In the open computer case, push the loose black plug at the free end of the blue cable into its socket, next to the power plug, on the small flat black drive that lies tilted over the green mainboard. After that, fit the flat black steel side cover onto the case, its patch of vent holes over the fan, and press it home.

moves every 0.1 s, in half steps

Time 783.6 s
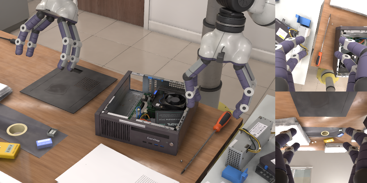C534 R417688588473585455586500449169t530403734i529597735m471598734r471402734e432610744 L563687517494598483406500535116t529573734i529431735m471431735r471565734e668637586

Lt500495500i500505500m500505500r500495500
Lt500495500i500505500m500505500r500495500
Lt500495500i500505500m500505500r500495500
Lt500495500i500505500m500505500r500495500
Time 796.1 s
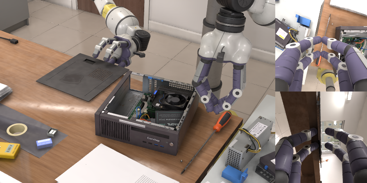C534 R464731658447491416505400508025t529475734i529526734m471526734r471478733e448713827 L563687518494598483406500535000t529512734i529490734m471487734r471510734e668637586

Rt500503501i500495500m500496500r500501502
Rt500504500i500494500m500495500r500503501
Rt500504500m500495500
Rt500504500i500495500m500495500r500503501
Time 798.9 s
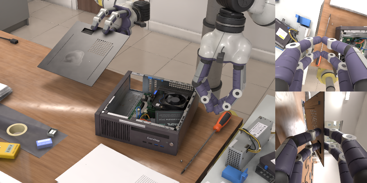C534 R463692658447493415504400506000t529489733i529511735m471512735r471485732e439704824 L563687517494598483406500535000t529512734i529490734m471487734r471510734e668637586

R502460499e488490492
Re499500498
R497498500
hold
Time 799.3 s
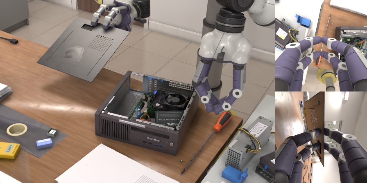C534 R463689657447492415504400506000t529489733i529511735m471512735r471485732e437702823 L563687518494598483406500535000t529512734i529490734m471487734r471510734e668637586

R500498500493500504500
hold
R496496493490498506500
R489494478482492510500
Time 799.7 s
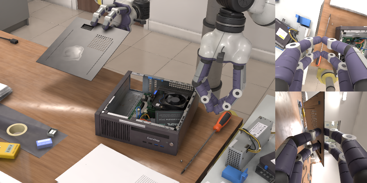C534 R463688656449488415506401510000t529489733i529511735m471512735r471485732e438702823 L563687518494598483406500535000t529512734i529490734m471487734r471510734e668637586

R484496469475488511500r500536482
R484498469473486512500
R489498468476488512500
R493498467478488511500
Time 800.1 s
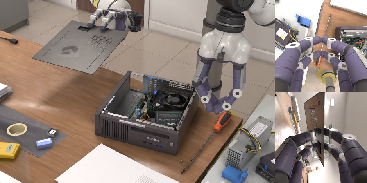C534 R460688649458471414511404527000t529489733i529511735m471512735r471485732e438703823 L563687518494598483406500535000t529512734i529490734m471487734r471510734e668637586

R503498463479490509500e501504473
R516498460482490510500
R531498456485492507500
R540498454488496505500
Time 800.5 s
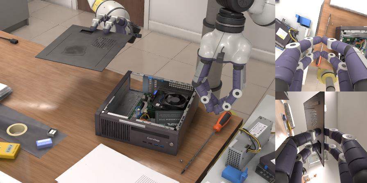C534 R464687641465461415513408537000t529489733i529511735m471512735r471485732e440705816 L563687517494598483406500535000t529512734i529490734m471487734r471510734e668637586

R554498452491498505500t500526486m500457473
R566502451e536528436
R576502450496500501500e540528433
R581502448i500456473r500536483e547530432
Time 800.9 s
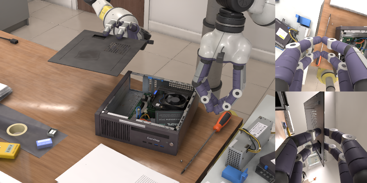C534 R480688629466458416514409539000t529489733i529511735m471512735r471485732e448711803 L563687517494598483406500535000t529512734i529490734m471487734r471510734e668637586

R583502446e553532432
R580502446e553528435
R579502447e553522435
R581504448e554518437
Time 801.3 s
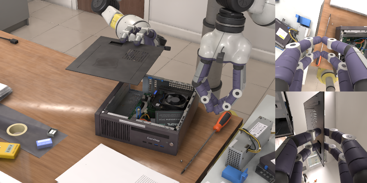C534 R497689617465458416514409540000t529489733i529511735m471512735r471485732e460718788 L563687517494598483406500535000t529512734i529490734m471487734r471510734e668637586

R581504451e555518438
R577508452e553516442
R571510454e552512446
R566512458e551508452
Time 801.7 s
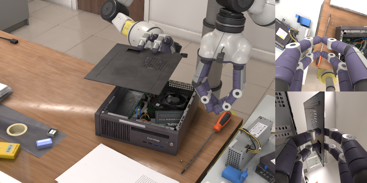C534 R514692607465458416514409540000t529489733i529511735m471512735r471485732e473722775 L563687517494598483406500535000t529512734i529490734m471487734r471510734e668637586

R563516463e546506459
R558520467e545504463
R549524472e538504471 Li500502499
R540526477e532502476
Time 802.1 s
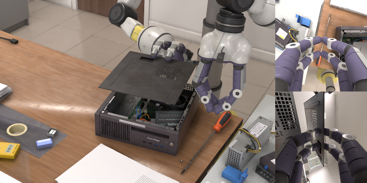C534 R526697600465458416514409540000t529489733i529511735m471512735r471485732e484723766 L563687517494598483406500535000t529512734i529490734m471487734r471510734e668637586

R534528482t500526487m500456472r500535484e527502480
R527526485e523500484 Li500503499
R521526488e517500489
R509528495e509500495
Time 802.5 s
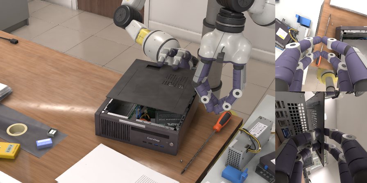C534 R531703597466458416514409539000t529489733i529511735m471512735r471485732e491724762 L563687517494598483406500535000t529512734i529490734m471487734r471510734e668637586

R502520499e502498499
Re497498500
hold
hold
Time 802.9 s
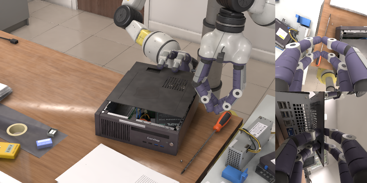C534 R531706597466459416514409539000t529489733i529511735m471512735r471485732e491724763 L563687517494598483406500535000t529512734i529490734m471487734r471510734e668637586

R500498500
R500498503496500501500
R499500508497500500500
R498502510499500498500
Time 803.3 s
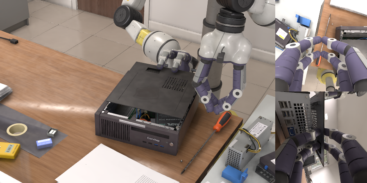C534 R531706598466460415513408538000t529489733i529511735m471512735r471485732e491725764 L563687517494598483406500535000t529512734i529490734m471487734r471510734e668637586

R499502508
R499504506496500501500
R500506503496500501500t500525487i500455472r500534484
R498506501
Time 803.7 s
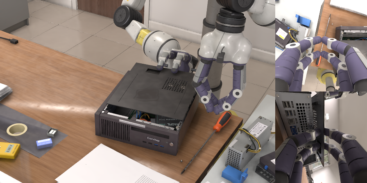C534 R531708599465462414512408537000t529489733i529511735m471512735r471485732e491726765 L563687517494598483406500535000t529512734i529490734m471487734r471510734e668637586

R498506501
R500504500
hold
hold
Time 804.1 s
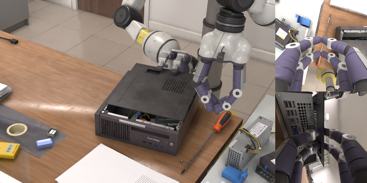C534 R531708599465462414512408536000t529489733i529511735m471512735r471485732e491726765 L563687518494598483406500535000t529512734i529490734m471487734r471510734e668637586

hold
R500506503499500498500t500513495i500476488m500476488r500518494
Rt500501500i500499500m500499500r500501500
R500504503t500498500i500502500m500502500r500498500
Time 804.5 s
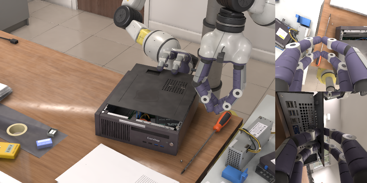C534 R531709600465464414511407535000t529488734i529512736m471514736r471485733e491726766 L563687518494598483406500535000t529512734i529490734m471487734r471510734e668637586

Rt500496499i500504499m500503499r500496499
Rt500489500i500513499m500511499r500488501
Rt500486500i500516499m500514498r500482501
Rt500491501i500510500m500510500r500480502
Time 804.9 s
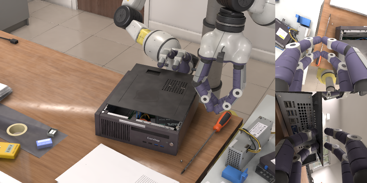C534 R532708600465463414512407535026t529475734i529526734m471525734r471478733e491726766 L563687518494598483406500535000t529512734i529490734m471487734r471510734e668637586

Rt500497501i500503500m500503500r500480502
R496512498r500482502 Lt500498499
R496514501t500501500i500499500r500483502
R503514519496500501500m500499500r500484501
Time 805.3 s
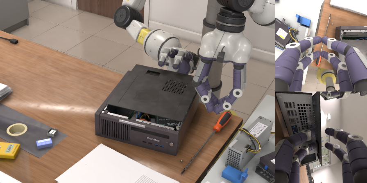C534 R532708601465465413511406533027t529474735i529526734m471526734r471468734e491727767 L563687518494598483406500535000t529512734i529490734m471487734r471510734e668637586

R509510536497500500500r500486501
R514504545503498497500e490510532
R519494544510498494500t500505500i500496500m500495500r500498500e488510536
R513488534518500493500r500504500
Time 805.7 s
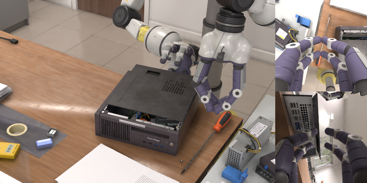C534 R535709610464472411508404527022t529477735i529524734m471524734r471456735e489729774 L563687518494598483406500535000t529512734i529490734m471487734r471510734e668637586

R508486522522500492500t500505500i500496500m500495500r500505500
R503484510524500491500t500505500i500496500m500495500r500505500
R501484502524500491500t500505500i500496500m500495500r500506500
R500486497524498491500t500505500i500496500m500495500r500506500
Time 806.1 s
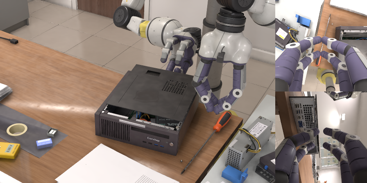C534 R536707611464492407502400508010t529484735i529519734m471518734r471463735e490731778 L563687518494598483406500535000t529512734i529490734m471487734r471510734e668637586

R499486496522498492500t500505500i500496500m500495500r500506500e497492484
R499484496522500492500t500505500i500496500m500495500r500506500e496490477
R499484496525500492500t500505500i500496500m500495500r500506500
R499484496525500492500i500495500m500495500r500506500
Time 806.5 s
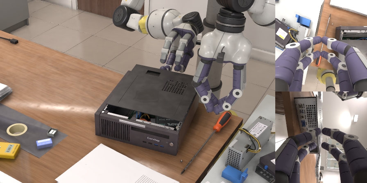C534 R535704611465512407496401489000t529490735i529515734m471512735r471471735e489729773 L563687518494598483406500535000t529512734i529490734m471487734r471510734e668637586

R499486496522500492500t500502500i500495500r500506500
R500492497513500494500i500495500r500506500
Rr500506500
R500500500500500500500r500506500
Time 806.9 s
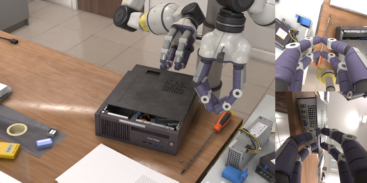C534 R535704610466521408493402480000t529489735i529512735m471509735r471478735e490727769 L563687518494598483406500535000t529512734i529490734m471487734r471510734e668637586

Rr500506500
Rr500506500
R500500497i500497499r500506500
R497500490r500506499
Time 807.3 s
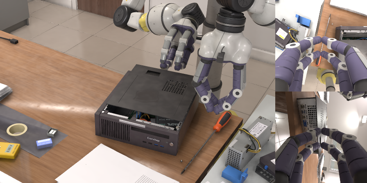C534 R535703610466521408493402481000t529489735i529512735m471509735r471485735e490727769 L563687518494598483406500535000t529512734i529490734m471487734r471510734e668637586

R492500481r500506499
R491502476t500503499i500496498m500498499r500503499
R491502476t500505498i500494497m500495498r500504498e493490485
R492502481
